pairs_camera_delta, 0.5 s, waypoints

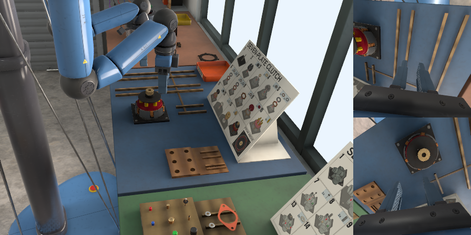R -44 -109 1122, -5 82 58, 8 -57 82, 50. L -138 -227 1370, 1 97 26, -17 -25 95, 24. Base. Camera 697, 4 -82 -57

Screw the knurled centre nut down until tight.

R: position x=+44 y=+23 z=-30 rotation rx=+0.5 ry=-12.3 rz=-8.9 | L: position x=+0 y=+0 z=+1 | base forward=+0 left=+0 turn_left=+0.0
